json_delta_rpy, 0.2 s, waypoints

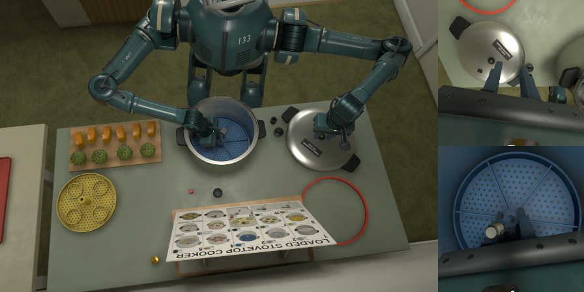R 352 22 830, -3 48 -88, 100 4 -1, 25. L 360 361 1020, 0 -1 -100, 1 -100 1, 32. Base. Camera 777 60 1962, -34 -4 -94, -13 99 1

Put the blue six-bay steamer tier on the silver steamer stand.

{"right": {"position": {"x": 0.1, "y": 0.0, "z": -1.0}, "grip": 0.14}, "left": {"position": {"x": -0.2, "y": 0.0, "z": 0.0}}, "base": {"forward": 0.0, "left": 0.2, "turn_left": 0.0}}
